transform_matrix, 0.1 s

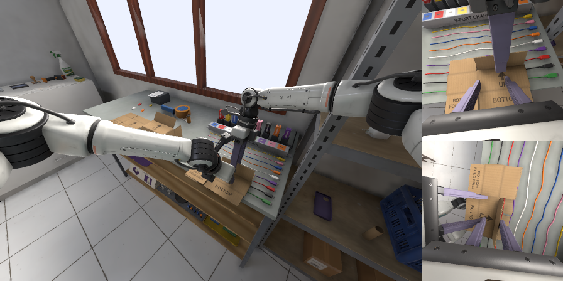R 524 -152 61, -20 17 -96, 73 -63 -26, 40. L 501 -98 26, 38 -32 -87, -65 -76 0, 70. Base. Head -7 38. Camera 154 -10 479, 78 -9 -61, -12 -99 0
right matrix: 0.651 0.733 -0.198 0.524 0.759 -0.627 0.172 -0.152 0.002 -0.263 -0.965 0.061; gripper: 0.040
left matrix: 0.662 -0.645 0.381 0.501 -0.559 -0.764 -0.322 -0.098 0.499 0.000 -0.867 0.026; gripper: 0.070
base: 0.000 0.000 0.000
head: -0.120 0.661

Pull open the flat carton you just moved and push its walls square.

right matrix: 0.649 0.731 -0.211 0.518 0.761 -0.624 0.180 -0.146 0.000 -0.277 -0.961 0.042; gripper: 0.039
left matrix: 0.664 -0.642 0.383 0.503 -0.558 -0.766 -0.319 -0.098 0.498 -0.002 -0.867 0.021
